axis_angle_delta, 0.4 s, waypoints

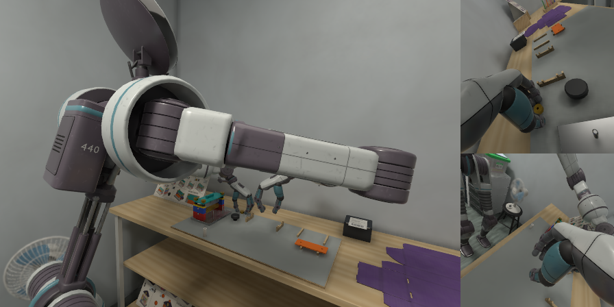R 593 -135 176, 0 0 -100, -38 93 0, 31, tips 21 32 153, 34 83 155, 9 84 154. L 781 165 30, 1 0 -100, -41 91 0, 33, tips 22 -31 153, 34 -85 154, 9 -85 154. Camera -242 -659 550, 73 67 -14, 68 -73 4

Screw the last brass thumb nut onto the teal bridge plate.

right position: 0.1 0.0 0.0; gripper: 3.1; thumb: 0.0 -0.1 0.0
left position: 0.0 0.0 0.0; rotation: -0.89 -0.41 -0.19 0.1; gripper: 2.6; thumb: 0.0 -0.5 0.0; index: 0.0 0.4 0.0; middle: 0.0 0.5 0.0
